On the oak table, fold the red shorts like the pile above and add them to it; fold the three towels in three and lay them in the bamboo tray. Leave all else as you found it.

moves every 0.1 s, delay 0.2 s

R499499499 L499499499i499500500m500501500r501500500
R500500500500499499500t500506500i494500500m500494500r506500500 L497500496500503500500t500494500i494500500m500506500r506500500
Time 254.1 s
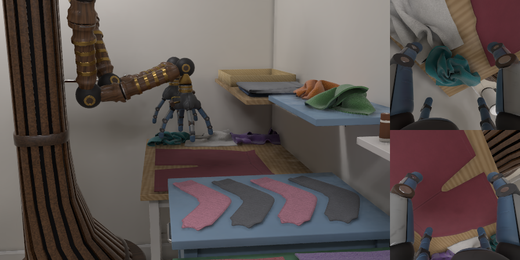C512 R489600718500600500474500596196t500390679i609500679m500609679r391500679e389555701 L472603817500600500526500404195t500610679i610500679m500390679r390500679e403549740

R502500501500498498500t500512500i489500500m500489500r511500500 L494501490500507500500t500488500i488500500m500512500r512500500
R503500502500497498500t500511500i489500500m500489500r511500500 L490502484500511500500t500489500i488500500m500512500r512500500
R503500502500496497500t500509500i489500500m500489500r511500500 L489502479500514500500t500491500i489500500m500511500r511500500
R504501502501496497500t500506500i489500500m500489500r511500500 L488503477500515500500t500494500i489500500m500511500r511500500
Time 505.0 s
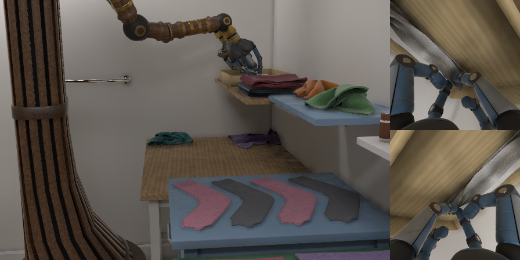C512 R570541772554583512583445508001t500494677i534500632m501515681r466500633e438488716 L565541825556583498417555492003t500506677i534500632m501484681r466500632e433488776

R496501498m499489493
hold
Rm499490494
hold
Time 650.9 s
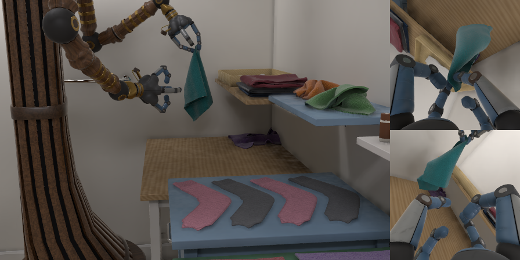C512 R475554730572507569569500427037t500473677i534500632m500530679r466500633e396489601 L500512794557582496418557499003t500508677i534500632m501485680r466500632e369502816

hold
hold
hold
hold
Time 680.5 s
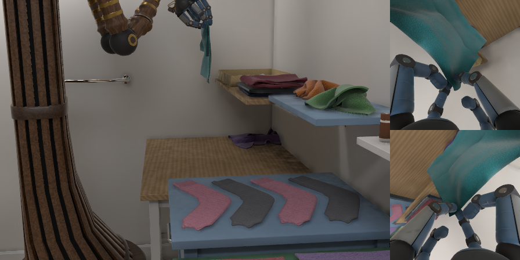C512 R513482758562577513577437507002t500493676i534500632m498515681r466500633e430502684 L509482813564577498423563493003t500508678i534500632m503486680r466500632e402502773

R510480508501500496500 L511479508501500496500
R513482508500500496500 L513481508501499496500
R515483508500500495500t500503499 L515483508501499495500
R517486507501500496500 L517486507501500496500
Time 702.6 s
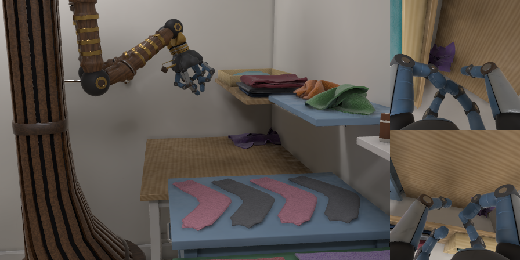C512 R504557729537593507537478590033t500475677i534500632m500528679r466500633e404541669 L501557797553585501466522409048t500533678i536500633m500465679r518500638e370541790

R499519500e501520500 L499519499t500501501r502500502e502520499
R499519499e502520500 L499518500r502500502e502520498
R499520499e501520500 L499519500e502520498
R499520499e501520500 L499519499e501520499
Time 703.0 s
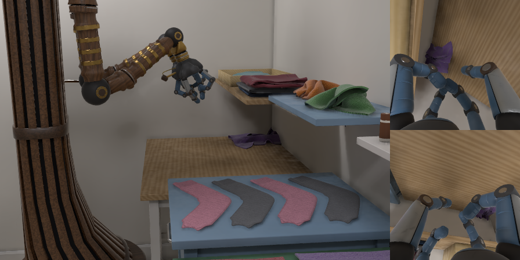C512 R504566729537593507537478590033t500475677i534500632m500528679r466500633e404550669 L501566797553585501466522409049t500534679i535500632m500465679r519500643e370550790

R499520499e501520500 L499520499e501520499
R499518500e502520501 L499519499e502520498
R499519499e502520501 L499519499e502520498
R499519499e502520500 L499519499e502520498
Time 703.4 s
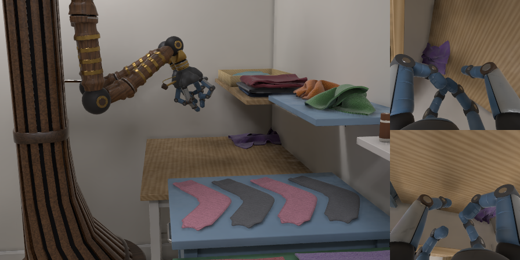C512 R504574729537593507537478590033t500475677i534500632m500528679r466500633e404557669 L501574797553585501466522409049t500534679i535500632m500465679r520500644e370556790

R499519500e502520500 L499519499e502520498
R499519499e502520501 L499518500e502520498
R499518499e502520501 L499518500e502521498
R499516499e504520501 L499516500e504521497
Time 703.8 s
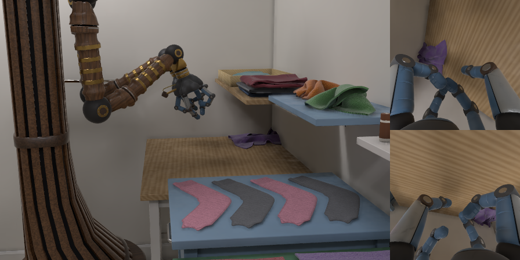C512 R504583729537593507537478590033t500475677i534500632m500528679r466500633e404568669 L501583797553585501466522409049t500534679i535500632m500465679r520500644e370567789

R500512500e505518501 L499512499e505519496
R500507500e504511501 L499507499e504512497
Re502504500
hold
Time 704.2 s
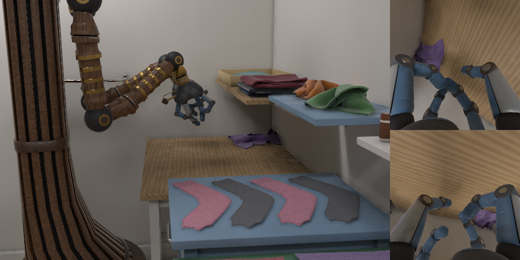C512 R504589729537593507537478590033t500475677i534500632m500528679r466500633e406575669 L501589797553585501466522409049t500534679i535500632m500465679r520500644e371575789

L499500499
R499501499
hold
hold
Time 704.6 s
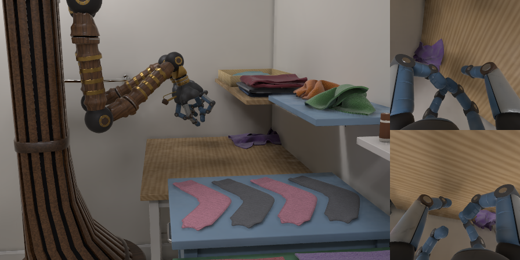C512 R504589729537593507537478590033t500475677i534500632m500528679r466500633e406575669 L501589797553585501466522409049t500534679i535500632m500465679r520500644e371575789

R500501499 L501502499499498500500
R501502499 L504504498498496500500
R504505499 L508507497497495499500
R507508498 L512511497497494499500
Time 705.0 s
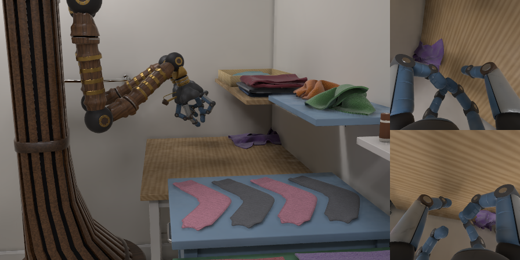C512 R504590729537593507537478590033t500475677i534500632m500528679r466500633e405575669 L502590797552585501469521407049t500534679i535500632m500465679r520500644e372575788

R509510497 L516514496498495499500
R509511497 L519516495498495499500
R511512497 L520518495498495499500
R512514496 L521519494497495499500
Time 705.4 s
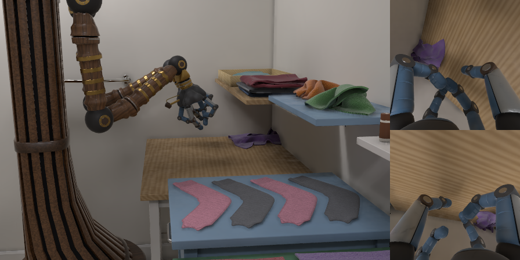C512 R508594728537593507537478590033t500475677i534500632m500528679r466500633e406575669 L509596795553585502476517404049t500534679i535500632m500465679r520500644e376575784

R512514496 L522520495497494499500
R511514497 L522520495498494499500
R511513497 L521519495498495499500
R510512497 L519517495498495499500
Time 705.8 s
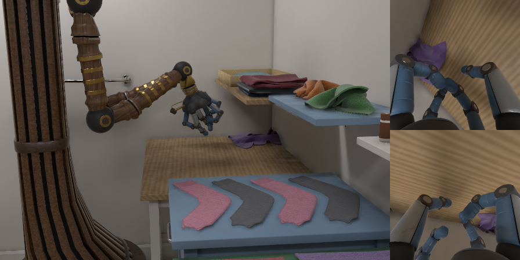C512 R514600727537593507537479590033t500475677i534500632m500528679r466500633e407575669 L519605793553585503485513402049t500534679i535500632m500465679r520500644e382575777

R509510497 L517515496498495499500
R507508498 L514512496498495499500
R505506498 L510509498497494499500
R503504499 L506505499498494499500
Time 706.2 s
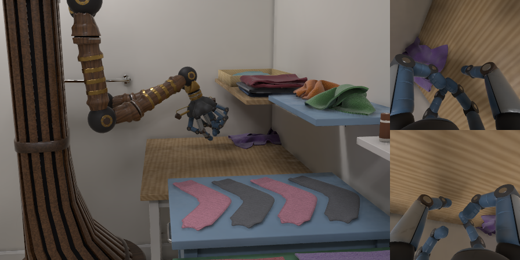C512 R518605726537593507537478590033t500475677i534500632m500528679r466500633e409575669 L527612791554584504492510401049t500534679i535500632m500465679r520500644e389573772

L502503500499497499500
hold
hold
hold
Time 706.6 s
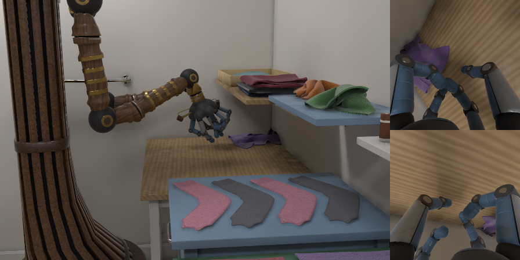C512 R519607726537593507537478590033t500475677i534500632m500528679r466500633e409575669 L529614791554584505497507400049t500534679i535500632m500465679r520500644e390573771

hold
hold
R500500500 L499499500
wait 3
L504500500500500499500
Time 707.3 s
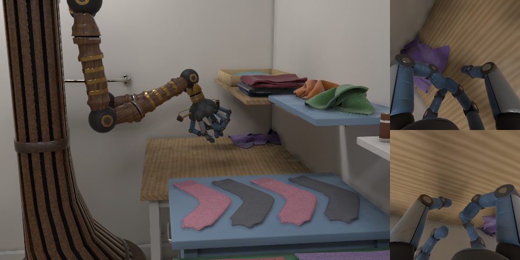C512 R520607726537593507537478590033t500475677i534500632m500528679r466500633e409575669 L529614791554584505497507400049t500534679i535500632m500465679r520500644e390573771

L509502500499499499500
L516504499499499499500
L522506498500500498500
L527507497500500498500e527491481
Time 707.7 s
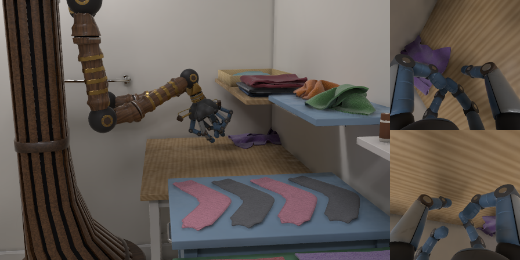C512 R520607726537593507537478590033t500475677i534500632m500528679r466500633e409575669 L534615791555583504498506400049t500534679i535500632m500465679r520500644e394572768

L529508498499500498500
L530509497499500498500
L528510499500499498500
L523509498500499498500
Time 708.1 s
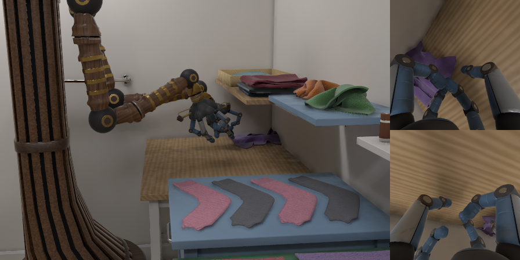C512 R520607726537593507537478590033t500475677i534500632m500528679r466500633e409575669 L547619790557582503498505400049t500534679i535500632m500465679r520500644e406568761

L517508498500500498500
L512508499
L508510500500500499500
L507510500
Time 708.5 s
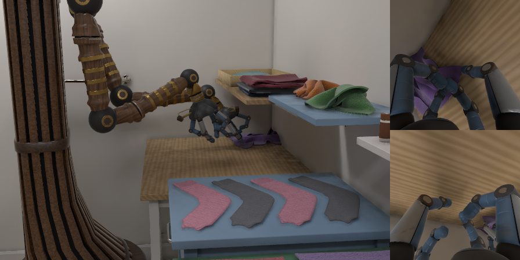C512 R520607726537593507537478590033t500475677i534500632m500528679r466500633e409575669 L555624789558581503498505400049t500534679i535500632m500465679r520500644e414564759

L506510500
L505510500
L504509500
L503506500
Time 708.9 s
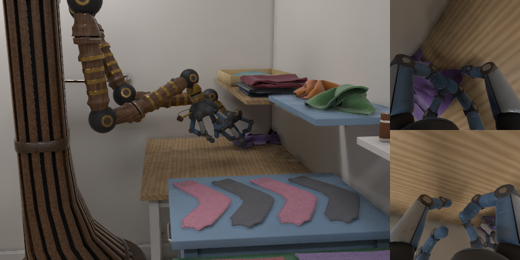C512 R520607726537593507537478590033t500475677i534500632m500528679r466500633e409575669 L559629789558581503498505400049t500534679i535500632m500465679r520500644e417562759

L501503500
hold
L499500500
hold
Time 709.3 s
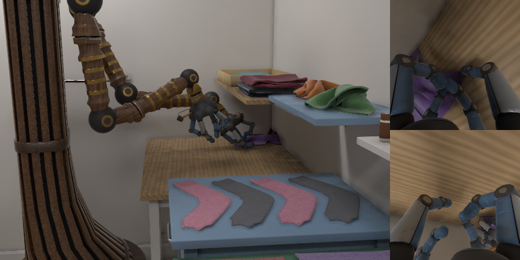C512 R520607726537593507537478590033t500475677i534500632m500528679r466500633e409575669 L560631789559581503499505400049t500534679i535500632m500465679r520500644e418562759

hold
L499500500
L498502500
hold
hold
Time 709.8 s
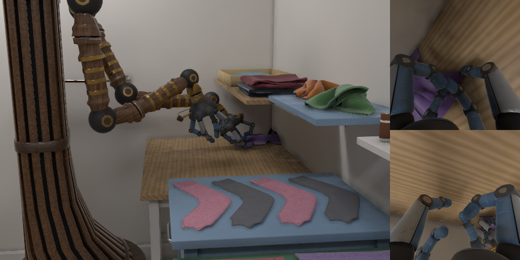C512 R520607726537593507537478590033t500475677i534500632m500528679r466500633e409575669 L560631789559581503499505400049t500534679i535500632m500465679r520500644e418562759

Lt500498500m500507501
Lt500491502
hold
Lm500507500
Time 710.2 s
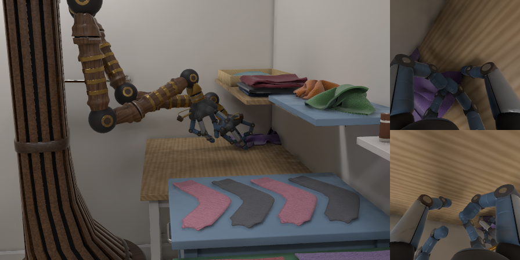C512 R520607726537593507537478590033t500475677i534500632m500528679r466500633e409575669 L560631789559581503499504400043t500532680i535500632m500469680r520500644e418562759

Lm500507500
Lm500507500
Lm500507500
Lm500507500
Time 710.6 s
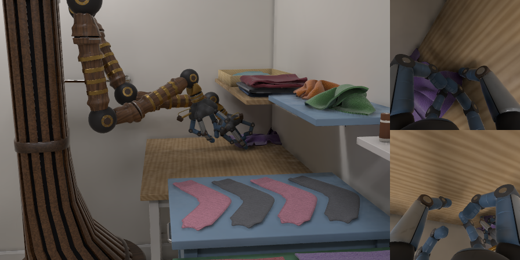C512 R520607726537593507537478590033t500475677i534500632m500528679r466500633e409575669 L560631789559581502498504400030t500526681i535500632m500476680r520500644e418562759

Lm500507499
Lm500509498
Lm500510496
Lm500510496
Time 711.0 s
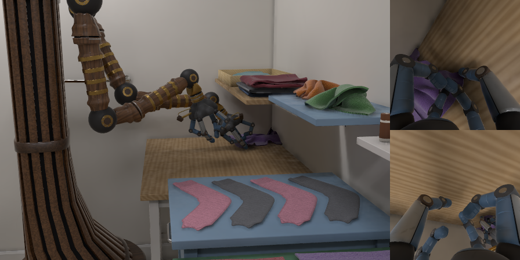C512 R520607726537593507537478590033t500475677i534500632m500528679r466500633e409575669 L560631789559581502498504400022t500526681i535500632m500484680r520500644e418562759

hold
hold
Lm500502499
hold
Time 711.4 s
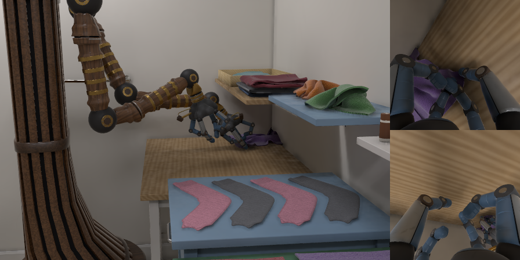C512 R520607726537593507537478590033t500475677i534500632m500528679r466500633e409575669 L560631789559581502498504400013t500526681i535500632m500493676r520500644e418562759

L499501501
L499499501
hold
Lt500498500
Lt500497500
Lt500495500
Lt500495500
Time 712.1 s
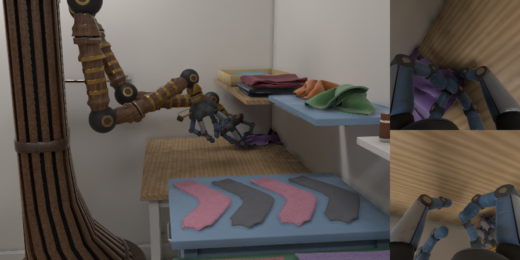C512 R520607726537593507537478590033t500475677i534500632m500528679r466500633e409575669 L560631789559581503499505400010t500524681i535500632m500494676r520500644e418562759

Lt500495500
Lt500496500
Lt500495500
Lt500495500
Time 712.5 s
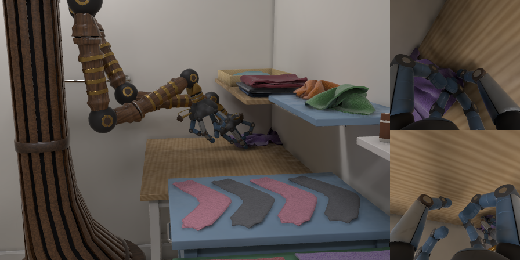C512 R520607726537593507537478590033t500475677i534500632m500528679r466500633e409575669 L560631789559581503499505400005t500519681i535500632m500494676r520500644e418562759

Lt500495499
Lt500495499
L498499501t500495499
Lt500494499
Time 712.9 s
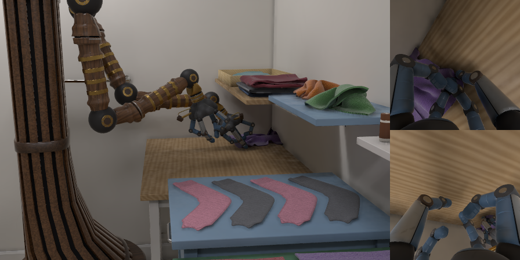C512 R520607726537593507537478590033t500475677i534500632m500528679r466500633e409575669 L560631789559581503498505400003t500515682i535500632m500493677r520500644e418562759

L498497500t500494499
L498496499t500494498
L498496499
L497495500
